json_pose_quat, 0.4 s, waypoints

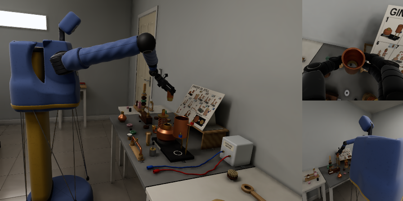R 945 -71 323, 72 14 -68, 20 -98 0, 49, tips 0 -36 176, 15 34 177, -15 37 178. Base. Camera 168 -1669 656, 34 91 -23, 94 -33 7
{"arm": {"position": [0.945, -0.071, 0.323], "rotation": [0.038, -0.911, -0.092, -0.400], "gripper": 0.049, "thumb": [0.000, -0.036, 0.176], "index": [0.015, 0.034, 0.177], "middle": [-0.015, 0.037, 0.178]}, "base": [0.000, 0.000, 0.000]}

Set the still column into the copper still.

{"arm": {"position": [0.944, -0.071, 0.324], "gripper": 0.035, "thumb": [0.000, -0.008, 0.167], "index": [0.015, 0.013, 0.171], "middle": [-0.015, 0.012, 0.171]}, "base": [-0.022, -0.082, 0.001]}
